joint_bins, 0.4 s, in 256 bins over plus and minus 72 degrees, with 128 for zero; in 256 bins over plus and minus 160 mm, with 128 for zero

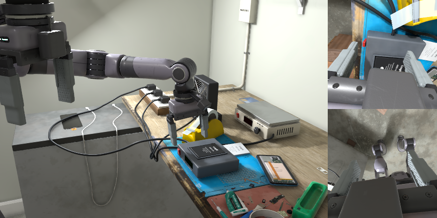R joints 120 -6 -91 67 -61 97 -105, 398 67 326, 0 0 -100, 0 -100 0, 94. L joints 52 67 -47 74 71 -88 136, 468 544 73, 9 7 -99, 71 70 11, 90. Torso joints 320. Camera 769 -274 497, -40 84 -36, 90 43 0

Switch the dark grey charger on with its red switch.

128 128 128 128 128 128 128 255 125 127 127 126 127 132 127 245 128
